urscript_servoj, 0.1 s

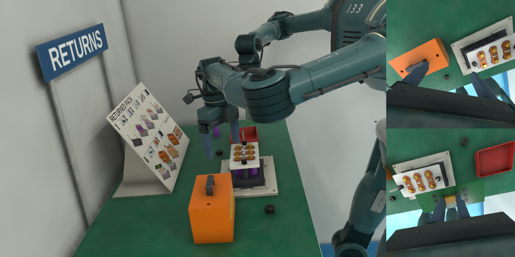R joints 79 54 -86 124 -99 90 -110, 372 -194 183, 1 0 -100, 0 -100 0, 25. L joints 79 22 -85 92 80 -91 32, 462 48 171, 0 -1 -100, -62 -79 1, 100. Torso joints 457. Base. Camera 365 1053 593, 16 -93 -34, -98 -11 -15
servoj([1.3793, 0.9375, -1.4964, 2.1566, -1.7222, 1.5659, -1.9242]) # right
rq_move(198) # right
servoj([1.3756, 0.3759, -1.4826, 1.6045, 1.3920, -1.5860, 0.5534]) # left
rq_move(24) # left
set_torso([0.457])
set_base([0.000, 0.000, 0.0000])

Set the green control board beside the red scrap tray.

servoj([1.3367, 1.1136, -1.5053, 2.2270, -1.7519, 1.5223, -2.0248]) # right
rq_move(216) # right
servoj([1.3845, 0.2271, -1.5023, 1.5614, 1.3928, -1.5892, 0.2939]) # left
set_base([0.000, 0.000, 0.0001])
